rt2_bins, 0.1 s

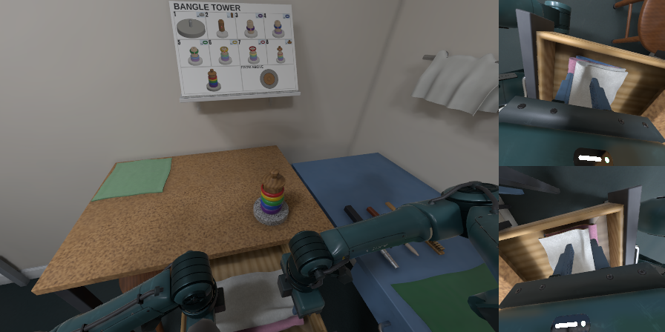R 277 -163 774, 0 0 -100, -100 0 0, 32. L 279 44 772, 0 0 -100, 100 0 0, 32. Base. Head -12 35. Camera 115 -18 1303, 80 -17 -57, -21 -98 0

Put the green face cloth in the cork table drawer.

0 134 128 134 128 128 128 180 134 128 134 128 128 128 180 128 128 128 128 128
